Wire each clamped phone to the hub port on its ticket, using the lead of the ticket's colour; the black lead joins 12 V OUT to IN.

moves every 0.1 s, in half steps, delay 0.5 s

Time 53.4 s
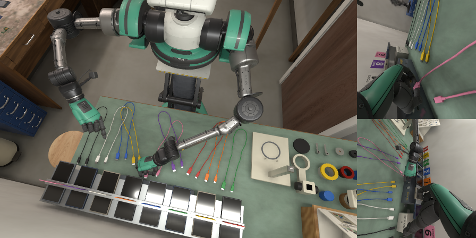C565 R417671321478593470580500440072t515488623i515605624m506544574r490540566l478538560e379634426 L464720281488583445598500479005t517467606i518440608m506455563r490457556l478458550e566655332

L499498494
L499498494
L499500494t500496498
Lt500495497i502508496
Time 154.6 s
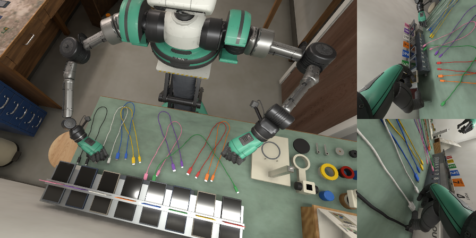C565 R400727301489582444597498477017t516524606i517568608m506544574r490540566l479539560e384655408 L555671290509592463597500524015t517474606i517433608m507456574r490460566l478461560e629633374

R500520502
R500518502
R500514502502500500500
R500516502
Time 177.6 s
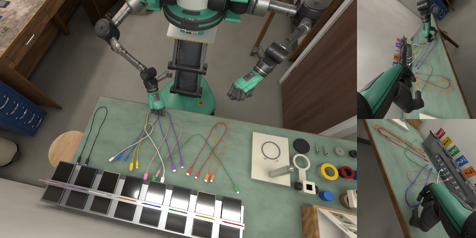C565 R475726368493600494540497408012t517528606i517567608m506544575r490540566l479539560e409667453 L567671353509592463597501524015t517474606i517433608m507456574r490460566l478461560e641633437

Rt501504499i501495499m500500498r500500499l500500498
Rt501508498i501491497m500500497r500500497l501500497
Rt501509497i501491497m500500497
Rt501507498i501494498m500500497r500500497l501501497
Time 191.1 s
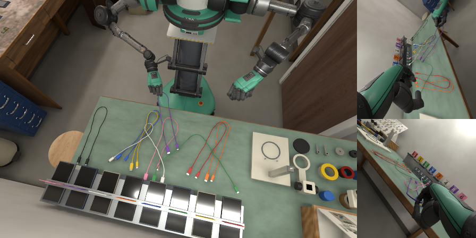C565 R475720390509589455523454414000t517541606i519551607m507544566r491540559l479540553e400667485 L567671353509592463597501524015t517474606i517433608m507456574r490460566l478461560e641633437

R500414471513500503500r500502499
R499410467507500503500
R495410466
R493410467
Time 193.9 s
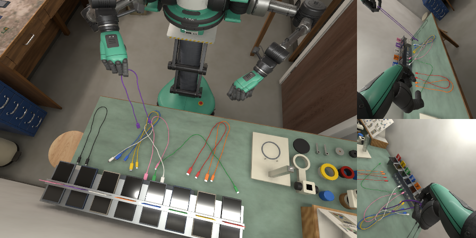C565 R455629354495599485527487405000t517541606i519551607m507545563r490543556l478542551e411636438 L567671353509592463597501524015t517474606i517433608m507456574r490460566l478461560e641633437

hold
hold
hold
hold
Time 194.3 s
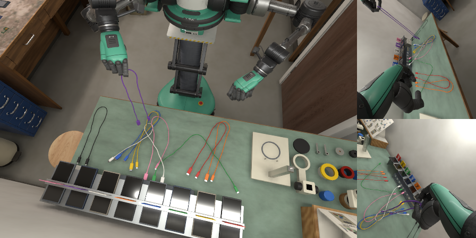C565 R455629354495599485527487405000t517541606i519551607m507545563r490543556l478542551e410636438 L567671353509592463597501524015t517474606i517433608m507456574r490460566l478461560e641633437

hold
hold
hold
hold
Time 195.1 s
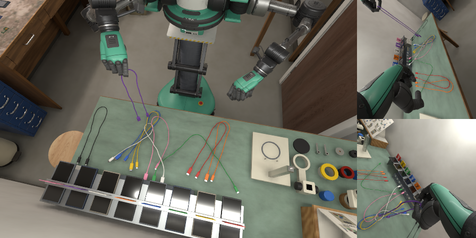C565 R455629354495599485527487405000t517541606i519551607m507545563r490543556l478542551e410636438 L567671353509592463597501524015t517474606i517433608m507456574r490460566l478461560e641633437

hold
hold
hold
hold
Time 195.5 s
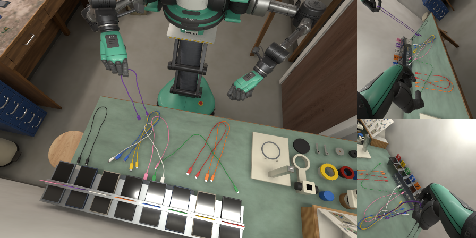C565 R455629354495599485527487405000t517541606i519551607m507545563r490543556l478542551e410636438 L567671353509592463597501524015t517474606i517433608m507456574r490460566l478461560e641633437

hold
hold
hold
hold
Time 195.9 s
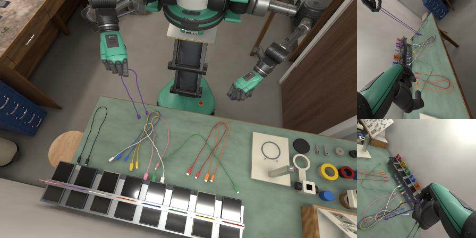C565 R455629354495599485527487405000t517541606i519551607m507545563r490543556l478542551e410636438 L567671353509592463597501524015t517474606i517433608m507456574r490460566l478461560e641633437

hold
hold
hold
hold
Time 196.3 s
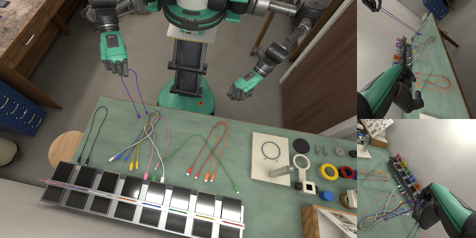C565 R455629354495599485527487405000t517541606i519551607m507545563r490543556l478542551e410636438 L567671353509592463597501524015t517474606i517433608m507456574r490460566l478461560e641633437

hold
hold
R491498496
R481498490
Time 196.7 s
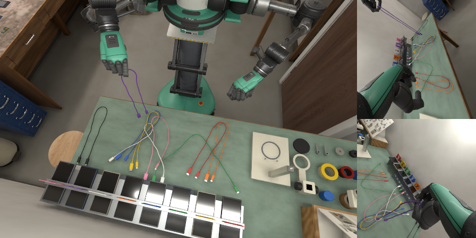C565 R455629354495599485527487405000t517541606i519551607m507545563r490543556l478542551e410636438 L567671353509592463597501524015t517474606i517433608m507456574r490460566l478461560e641633437

R472498486500502500500
R465498481500506500500
R458498477500512500500
R453500472500518500500
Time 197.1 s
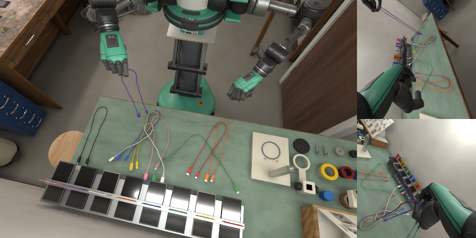C565 R455629354495599485527487405000t517541606i519551607m507545563r490543556l478542551e410636438 L567671353509592463597501524015t517474606i517433608m507456574r490460566l478461560e641633437

R446500469498524500500
R443500465498528500500
R440502462500530500500
R442504460500532502500
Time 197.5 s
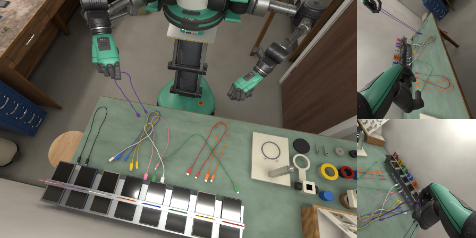C565 R448628350495599486524487404000t517541606i519551607m507545563r490543556l478542551e410635438 L567671353509592463597501524015t517474606i517433608m507456574r490460566l478461560e641633437

R442506460498534502500
R443508457498534500500
R445510455498532500500e520480481
R446514451498530502500
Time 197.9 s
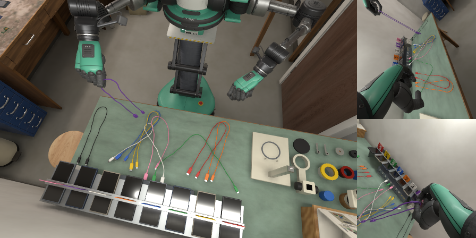C565 R436629343493599487506487401000t517541606i519551607m507545563r490543556l478542551e411634437 L567671353509592463597501524015t517474606i517433608m507456574r490460566l478461560e641633437

R445520445498524502500
R447528438498516500500
R448536440
R451544447
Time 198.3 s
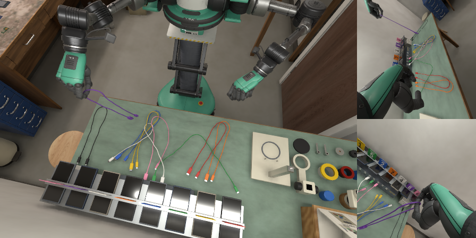C565 R424630334490599489482487402000t517541606i519551607m507545563r490543556l478542551e415631433 L567671353509592463597500524015t517474606i517433608m507456574r490460566l478461560e641633437

R467558479
R487568513
R500568547
R511558567
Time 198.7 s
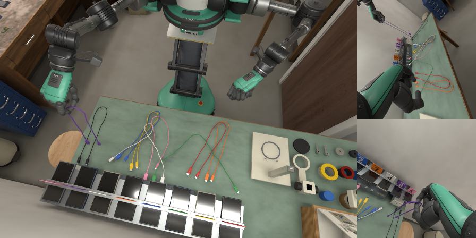C565 R413634323488599490468487406000t517541606i519551607m507545563r490543556l478542551e423626427 L567671353509592463597500524015t517474606i517433608m507456574r490460566l478461560e641633437

R519550578500500500500e428552571
R522546579e438538573
R522546579e448532571
R521548577
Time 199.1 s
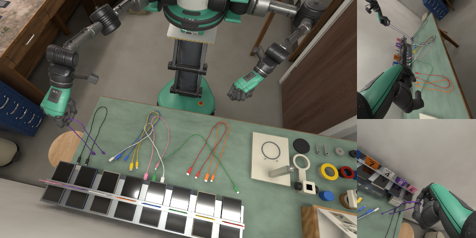C565 R407648319487599490467486406000t517541606i519551607m507545563r490543556l478542551e425630426 L568671353509593463597501524015t517474606i517433608m507456574r490460566l478461560e641633437

R521552575
R518554574
R518554574
R518554572
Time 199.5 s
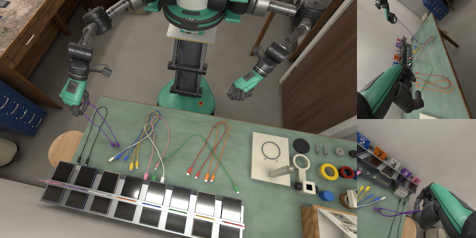C565 R410660336486598489467485407000t517541606i519551607m507545563r490543556l478542551e409642440 L567671353509592463597501524015t517474606i517433608m507456574r490460566l478461560e641633437

R520558569
R519562567
R517564566
R516564562
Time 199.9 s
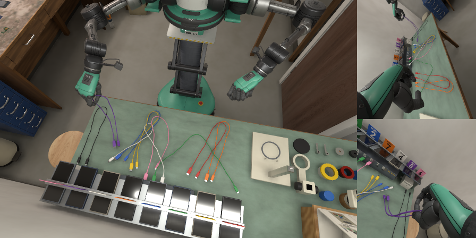C565 R414671352487599489467486407000t517541606i519551607m507545563r490543556l478542551e400648456 L567671353509593463597501524015t517474606i517433608m507456574r490460566l478461560e641633437

R515568560500500500500
R515570558
R516574556
R515574550
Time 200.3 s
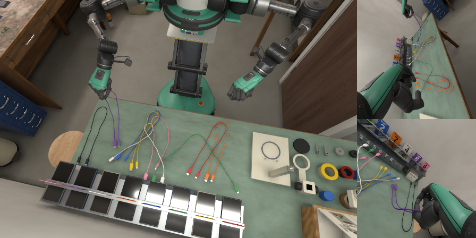C565 R418684367487599490467486406000t517541606i519551607m507545563r490543556l478542551e395649470 L567671353509593463597501524015t517474606i517433608m507456574r490460566l478461560e641633437

R514576544
R513574538
R511570532
R510562525e502508500
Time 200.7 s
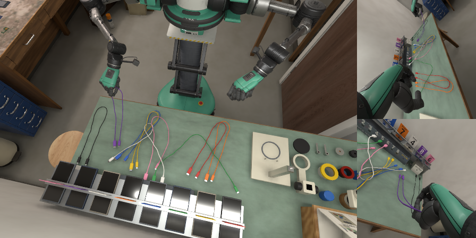C565 R421697379487599489467486407000t517541606i519551607m507545563r490543556l478542551e393647482 L567671353509593463597501524015t517474606i517433608m507456574r490460566l478461560e641633437

R506552519
R505542513
R504534509
R503524505
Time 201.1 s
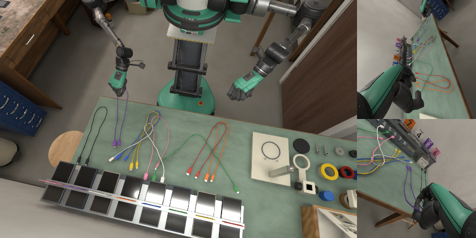C565 R424715390487599490467486407000t517541606i519551607m507545563r490543556l478542551e393647487 L567671353509592463597501524015t517474606i517433608m507456574r490460566l478461560e641633437

R501512504
R500504502
hold
hold
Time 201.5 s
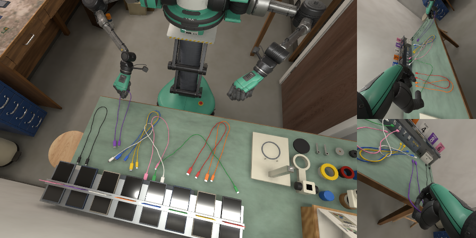C565 R425726393487599490467486407000t517541606i519551607m507545563r490543556l478542551e393650487 L567671353509592463597501524015t517474606i517433608m507456574r490460566l478461560e641633437

R501502506
R503504512t501504500i501498500m500500502r500499502l500499501
R503504516t499486508i498516508m500497504r500496504l501498505
R503504514t498470511i496531511m500499507r500498508
R502502508t497470509i495531508m500500506r500499505l501498507
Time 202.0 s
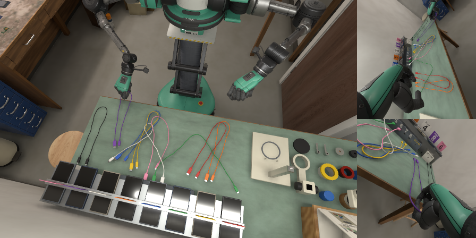C565 R426729394487599490467486407000t517541606i519551607m507545563r490543556l478542551e393651487 L567671353509592463597501524015t517474606i517433608m507456574r490460566l478461560e641633437

Rt498479504m500500506r500500503
Rt498491500i499508500m500500505r500500502
Rt500497499i500507500r500500502
R498502498i500507500r500500502
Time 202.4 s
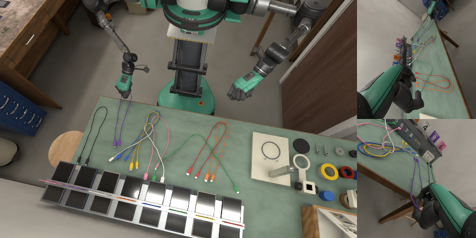C565 R426729396487599490467486407000t517540608i520554610m507544565r490542558l478541552e393651488 L567671353509592463597501524015t517474606i517433608m507456574r490460566l478461560e641633437

Rt501500500i500508500r500500502
Ri499508501
Ri499509501
Ri499509501
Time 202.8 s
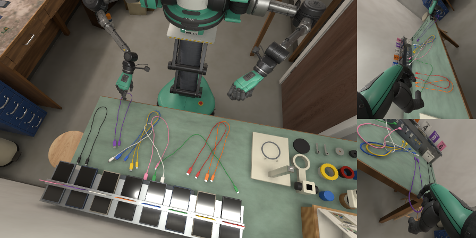C565 R426729397487599490467486407038t514509617i515581618m507543573r490540564l479539559e393650488 L568671353509592463597501524015t517474606i517433608m507456574r490460566l478461560e641633437

Ri500510501
R497500497i500510501
Ri500511501
R497498497
R497496495i499511500
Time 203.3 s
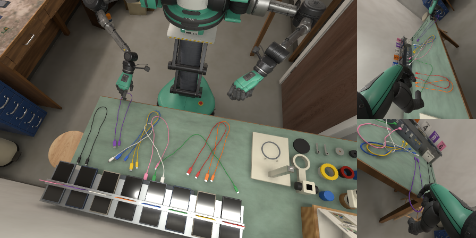C565 R427729398487599489467486407040t515509617i515582617m507543574r490540566l479539559e393650488 L568671353509592463597501524015t517474606i517433608m507456574r490460566l478461560e641633437

R497494495i499511500
R500492498i500498500
R500486500i501493500
R500482502
R500478502i500496500
R500474500
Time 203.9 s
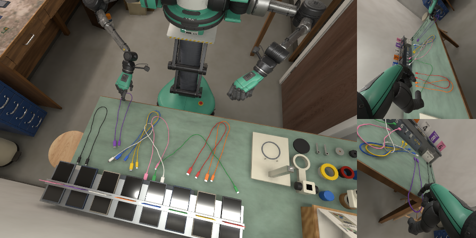C565 R426729397487599490467486407044t515509617i515592618m507543574r490540566l479539559e393650488 L568671353509592463597501524015t517474606i517433608m507456574r490460566l478461560e641633437

R500466500
R500460500
R500456500
R500454500
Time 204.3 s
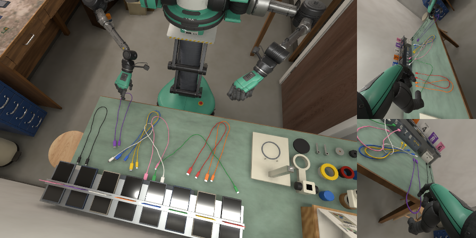C565 R426726397487599490467486406042t515509617i515587618m507543574r490540566l479539559e393649489 L567671353509592463597501524015t517474606i517433608m507456574r490460566l478461560e641633437

R500458500
R500464500
R500480500
R500492500
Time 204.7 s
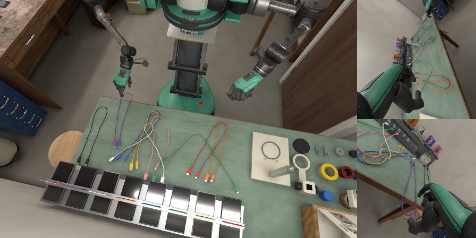C565 R426719397487599490467486407041t515509617i515586618m507543574r490540566l479539559e392645490 L567671353509592463597500524015t517474606i517433608m507456574r490460566l478461560e641633437

hold
hold
R500494498500496502500t500502497i500497496 L494506501500502500500t500503500i500497500
R501484496502492502500t501508489i501492489 L486516501498506500500t499508501i499491500
